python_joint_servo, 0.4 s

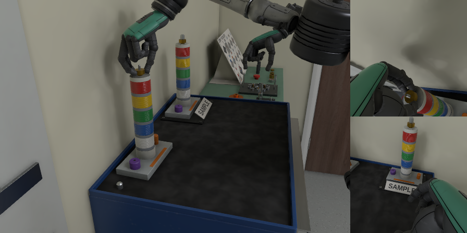R joints 55 96 -51 131 -96 44 -121, 426 -252 171, 7 49 -87, 99 -14 0, 39, tips 15 9 125, 15 84 126, 6 44 74, -10 40 66, -21 39 59. L joints 102 10 -81 42 54 -89 64, 686 145 259, 1 1 -100, -82 -58 -2, 17, tips 15 -32 124, 24 -63 125, 6 -65 125, -10 -40 60, -21 -40 55. Torso joints 351. Base. Camera 399 823 461, 26 -87 -41, -96 -28 -3
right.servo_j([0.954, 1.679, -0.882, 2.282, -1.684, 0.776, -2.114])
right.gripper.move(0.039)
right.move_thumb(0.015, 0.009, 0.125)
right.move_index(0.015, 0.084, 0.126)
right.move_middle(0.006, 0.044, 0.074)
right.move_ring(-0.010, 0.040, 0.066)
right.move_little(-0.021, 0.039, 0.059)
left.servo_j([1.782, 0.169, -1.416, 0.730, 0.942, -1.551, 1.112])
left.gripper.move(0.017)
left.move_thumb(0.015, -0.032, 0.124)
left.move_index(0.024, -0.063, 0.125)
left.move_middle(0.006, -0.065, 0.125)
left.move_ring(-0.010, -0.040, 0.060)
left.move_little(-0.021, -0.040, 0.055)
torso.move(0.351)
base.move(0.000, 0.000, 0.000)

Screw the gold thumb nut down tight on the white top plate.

right.servo_j([0.954, 1.680, -0.883, 2.283, -1.684, 0.775, -2.113])
right.move_middle(0.007, 0.044, 0.074)
left.servo_j([1.747, 0.299, -1.348, 0.887, 1.008, -1.439, 0.858])
left.gripper.move(0.002)
left.move_thumb(0.015, -0.041, 0.121)
left.move_index(0.023, -0.057, 0.123)
left.move_middle(0.006, -0.059, 0.123)
left.move_ring(-0.010, -0.041, 0.057)
left.move_little(-0.021, -0.041, 0.051)
